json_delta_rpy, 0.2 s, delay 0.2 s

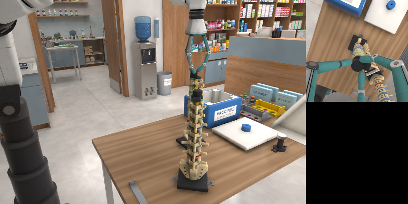R 699 -180 365, 0 0 -100, -13 -99 0, 27, tips 0 -19 199, 19 2 199, -11 19 199. Base. Camera 111 -860 566, 46 81 -36, 87 -50 -3

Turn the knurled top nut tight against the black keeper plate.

{"arm": {"position": {"x": -28.9, "y": 12.3, "z": 25.4}, "grip": 0.27, "thumb": {"thumb_x": 0.0, "thumb_y": -12.9, "thumb_z": 1.0}, "index": {"index_x": 9.0, "index_y": 10.3, "index_z": 0.8}, "middle": {"middle_x": -13.7, "middle_y": 0.9, "middle_z": 1.0}}}
